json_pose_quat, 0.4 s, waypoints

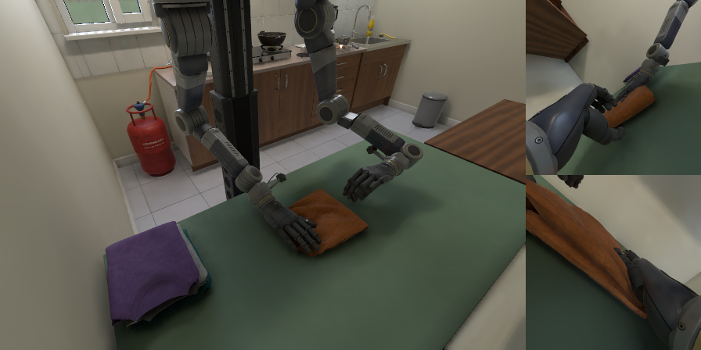R 422 -113 754, 48 5 -88, 87 8 48, 29, tips 56 104 74, 27 143 97, 5 153 102, -17 145 97, -39 122 87. L 439 94 845, -2 -69 -72, 2 72 -69, 44, tips 15 -17 124, 21 -76 125, 4 -76 125, -13 -77 122, -28 -79 110. Base. Camera 747 -432 1354, -66 43 -61, 56 83 -2
{"right": {"position": [0.422, -0.113, 0.754], "rotation": [0.165, 0.651, 0.718, 0.183], "gripper": 0.029, "thumb": [0.056, 0.104, 0.074], "index": [0.027, 0.143, 0.097], "middle": [0.005, 0.153, 0.102], "ring": [-0.017, 0.145, 0.097], "little": [-0.039, 0.122, 0.087]}, "left": {"position": [0.439, 0.094, 0.845], "rotation": [0.004, -0.012, -0.927, 0.375], "gripper": 0.044, "thumb": [0.015, -0.017, 0.124], "index": [0.021, -0.076, 0.125], "middle": [0.004, -0.076, 0.125], "ring": [-0.013, -0.077, 0.122], "little": [-0.028, -0.079, 0.110]}, "base": [0.000, 0.000, 0.000]}

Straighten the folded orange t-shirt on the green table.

{"right": {"position": [0.422, -0.113, 0.752], "rotation": [0.166, 0.651, 0.718, 0.182], "gripper": 0.030, "thumb": [0.056, 0.104, 0.076], "index": [0.027, 0.143, 0.098], "middle": [0.004, 0.153, 0.102], "little": [-0.040, 0.123, 0.085]}, "left": {"position": [0.437, 0.059, 0.834], "rotation": [0.004, -0.012, -0.927, 0.374], "little": [-0.028, -0.078, 0.110]}}
